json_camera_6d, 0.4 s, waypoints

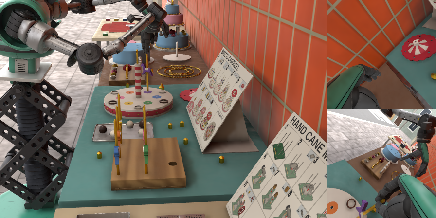R -75 -257 1687, -3 88 48, -28 -47 84, 0, tips 16 43 122, 21 56 126, 6 59 126, -10 40 66, -21 39 60. L -44 -372 1942, 0 93 37, -100 -4 8, 96, tips 15 12 123, 21 -106 124, 4 -106 125, -13 -107 122, -28 -104 102. Base. Camera 573, -1 -93 -37
{"right": {"position": [-0.075, -0.257, 1.687], "rotation": [-0.960, 0.109, -0.258, -0.279, -0.469, 0.838], "gripper": 0.000, "thumb": [0.016, 0.043, 0.122], "index": [0.021, 0.056, 0.126], "middle": [0.006, 0.059, 0.126], "ring": [-0.010, 0.040, 0.066], "little": [-0.021, 0.039, 0.060]}, "left": {"position": [-0.044, -0.372, 1.942], "rotation": [-0.093, 0.369, -0.925, -0.996, -0.039, 0.084], "gripper": 0.096, "thumb": [0.015, 0.012, 0.123], "index": [0.021, -0.106, 0.124], "middle": [0.004, -0.106, 0.125], "ring": [-0.013, -0.107, 0.122], "little": [-0.028, -0.104, 0.102]}, "base": [0.000, 0.000, 0.000]}

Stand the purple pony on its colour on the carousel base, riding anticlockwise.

{"right": {"position": [-0.075, -0.252, 1.689], "rotation": [-0.960, 0.108, -0.258, -0.278, -0.464, 0.841], "gripper": 0.000, "thumb": [0.016, 0.047, 0.121], "index": [0.021, 0.054, 0.126], "middle": [0.006, 0.057, 0.126], "ring": [-0.010, 0.041, 0.065], "little": [-0.021, 0.039, 0.059]}, "left": {"position": [-0.044, -0.371, 1.942], "rotation": [-0.093, 0.369, -0.925, -0.996, -0.039, 0.084], "gripper": 0.096, "thumb": [0.015, 0.012, 0.123], "index": [0.021, -0.106, 0.124], "middle": [0.004, -0.106, 0.125], "ring": [-0.013, -0.107, 0.122], "little": [-0.028, -0.104, 0.102]}, "base": [0.000, 0.000, 0.001]}
